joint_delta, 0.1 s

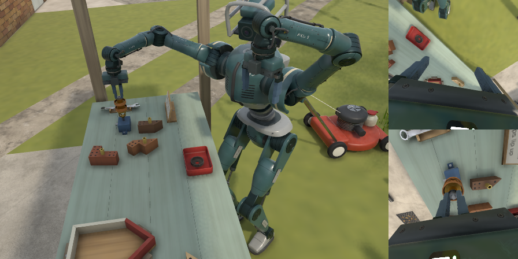R joints 125 56 -124 77 -71 90 138, 505 -413 187, 0 0 -100, -84 54 0, 16. L joints -8 140 37 86 141 -109 26, 355 310 434, 0 0 -100, 0 100 0, 110. Torso joints 375. Base. Camera 1053 874 919, -50 -65 -57, -77 63 -4

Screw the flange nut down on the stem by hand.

R499500501501500500489515 B500500500
